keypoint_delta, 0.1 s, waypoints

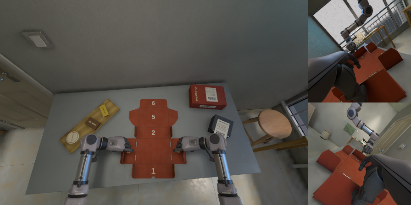R 151 831 112, -37 93 0, -93 -37 -1, 36, tips 14 12 114, 24 82 116, 5 43 74, -11 40 66, -27 38 59. L -160 829 110, 36 93 0, -93 36 -1, 31, tips 15 -16 113, 24 -82 115, 5 -44 74, -11 -40 66, -27 -38 59. Base. Head 0 63. Camera 904, 0 89 45, 100 0 0

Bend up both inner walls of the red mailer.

R484516500493499500487491500t500497501i500500500m500500500r500500500l500500500 L516518500504501501517489500t499509502i500499500m500500501r500500500l500500499 B500500500 E503500
